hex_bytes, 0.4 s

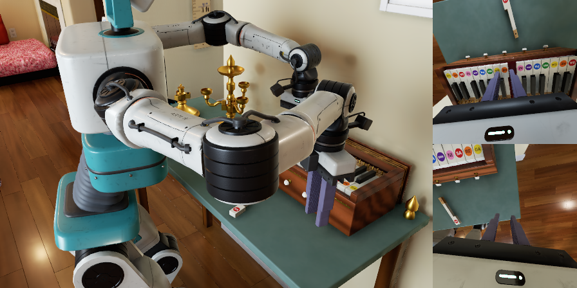R 202 510 612, 0 100 0, 29 0 -96, 32. L 230 519 894, 7 100 -3, -57 7 82, 28. Base. Camera 658, -1 48 87, 100 2 0

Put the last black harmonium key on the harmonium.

800800800800800800BF08519A766280B80E8FDD2E800800800
